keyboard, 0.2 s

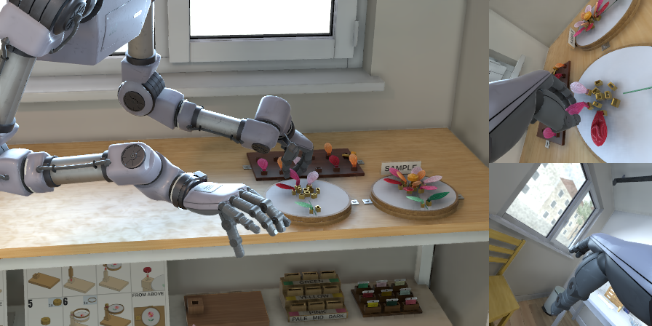R 37 678 1217, 60 71 -36, 59 -70 -40, 96, tips 15 -12 123, 26 105 124, 5 106 125, -16 106 122, -40 102 103. L 138 864 1896, -16 96 21, -79 0 -62, 21, tips 16 -29 124, 22 -65 125, 5 -66 125, -12 -43 56, -28 -40 51. Base. Camera 930, 1 41 91, 100 -2 0

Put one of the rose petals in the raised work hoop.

L> f1 x14
